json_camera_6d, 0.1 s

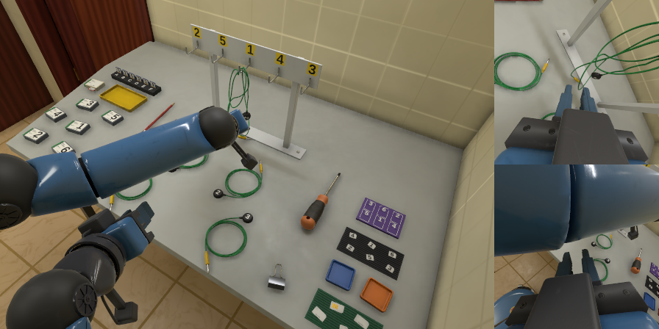R -184 86 524, 3 -26 97, 88 -45 -15, 22. L -39 -85 773, 8 -10 99, 87 -47 -12, 20. Camera 1424, 2 -67 -74
{"right": {"position": [-0.184, 0.086, 0.524], "rotation": [-0.475, -0.855, -0.211, 0.879, -0.451, -0.151], "gripper": 0.022}, "left": {"position": [-0.039, -0.085, 0.773], "rotation": [-0.478, -0.877, -0.046, 0.875, -0.471, -0.116], "gripper": 0.020}}

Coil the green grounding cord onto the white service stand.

{"right": {"position": [-0.184, 0.086, 0.524], "rotation": [-0.475, -0.855, -0.211, 0.879, -0.451, -0.151], "gripper": 0.022}, "left": {"position": [-0.039, -0.087, 0.778], "rotation": [-0.478, -0.877, -0.045, 0.875, -0.471, -0.116], "gripper": 0.020}}
